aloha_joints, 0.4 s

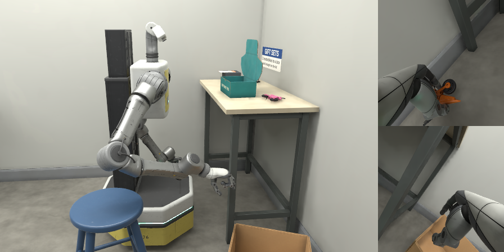R joints -27 53 -24 121 -22 -26 65, 410 -370 427, 34 5 -94, 93 12 34, 32, tips 13 17 134, 16 84 135, 7 47 80, -11 44 71. L joints -29 17 -12 63 -44 -39 124, 145 501 87, 0 0 -100, -24 -97 0, 21, tips 14 -24 134, 17 -75 135, 7 -47 72, -11 -44 64. Torso joints 397. Base. Camera 214 -1589 1129, 2 95 -30, 100 -2 0
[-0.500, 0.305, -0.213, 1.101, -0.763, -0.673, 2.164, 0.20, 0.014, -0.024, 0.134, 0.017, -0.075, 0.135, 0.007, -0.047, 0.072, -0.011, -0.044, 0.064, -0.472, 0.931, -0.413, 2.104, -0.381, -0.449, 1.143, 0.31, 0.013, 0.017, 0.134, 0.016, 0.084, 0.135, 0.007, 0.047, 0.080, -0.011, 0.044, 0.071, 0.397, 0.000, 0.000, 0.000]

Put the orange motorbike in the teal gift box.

[-0.523, 0.309, -0.209, 1.161, -0.738, -0.698, 2.126, 0.06, 0.015, -0.041, 0.130, 0.018, -0.059, 0.131, 0.007, -0.048, 0.069, -0.011, -0.045, 0.061, -0.472, 0.931, -0.413, 2.104, -0.380, -0.449, 1.143, 0.31, 0.013, 0.018, 0.134, 0.016, 0.084, 0.135, 0.007, 0.047, 0.080, -0.011, 0.044, 0.071, 0.397, 0.000, 0.000, 0.000]
